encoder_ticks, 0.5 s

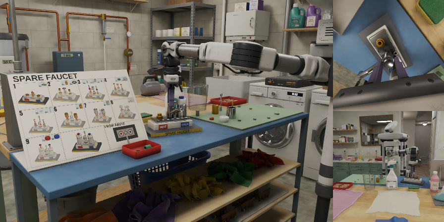R joints -83 99 89 81 82 92 116, 679 390 981, 0 0 -100, 90 -43 0, 33. Torso joints 650. Base. Camera -339 1082 1208, 82 -54 -21, -55 -84 1
1107,3171,3061,2974,2976,3099,3372,33,650,0,0,2048

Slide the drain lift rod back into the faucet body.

1109,3190,3045,2970,2959,3117,3373,30,650,0,0,2048
